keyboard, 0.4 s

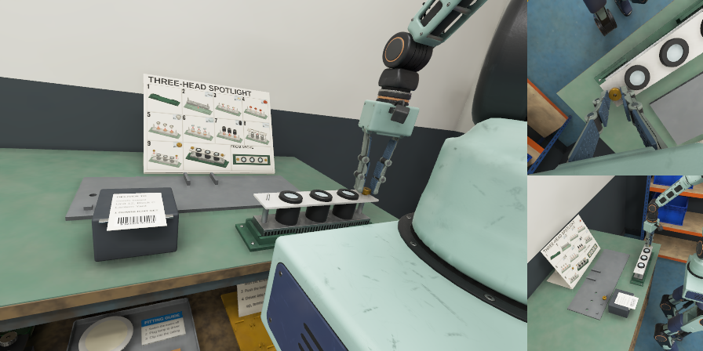R 274 179 565, 0 100 -1, -100 0 -6, 24. Base. Camera 291, 5 33 94, 99 -15 0

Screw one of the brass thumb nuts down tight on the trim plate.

> e29 x11
